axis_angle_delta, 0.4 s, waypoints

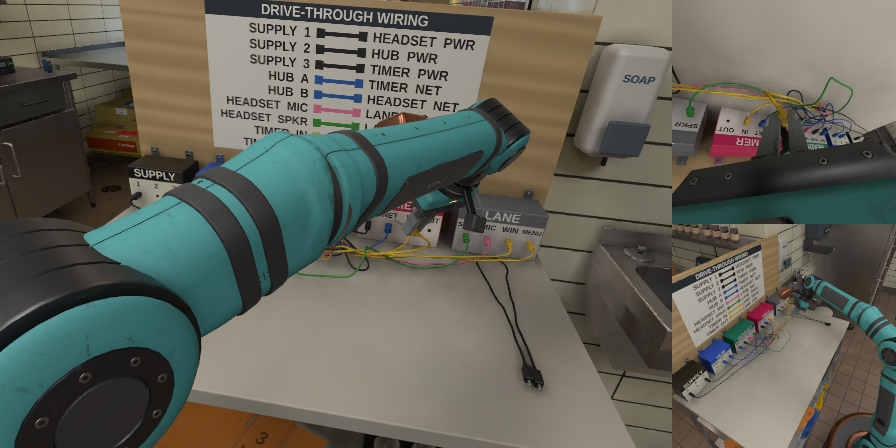R 628 -467 144, 45 23 -86, -44 90 1, 12. Base. Camera -28 -227 490, 88 -14 -46, -12 -99 6

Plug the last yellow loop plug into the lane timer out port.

position: 7.9 -6.4 -2.7; rotation: -0.02 0.00 -1.00 30.6; gripper: 0.0
base: 0.0 0.0 0.0
